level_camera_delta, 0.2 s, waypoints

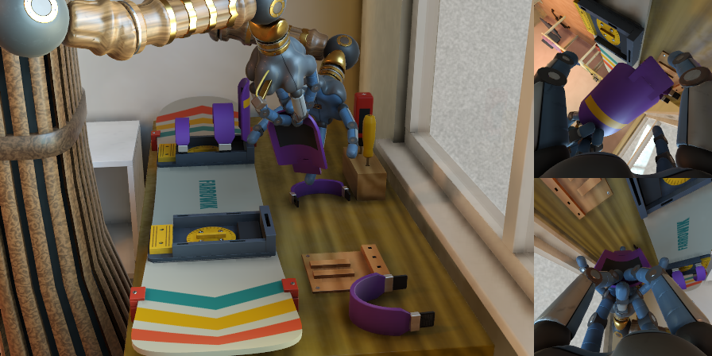R 49 452 1430, 21 87 45, -41 -34 84, 8, tips 0 -13 179, 16 0 177, -1 14 180, -15 1 179. L 68 528 1469, -35 49 -80, 20 87 45, 195, tips 0 109 179, 109 0 179, 0 -110 179, -109 0 179. Base. Camera 743, 0 38 92, 100 1 0

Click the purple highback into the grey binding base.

R498504494500500500492t498509495i495505497m499485491r514496492 L502495505500500500500t500500501i500500500m500500500r500500500 B500500500
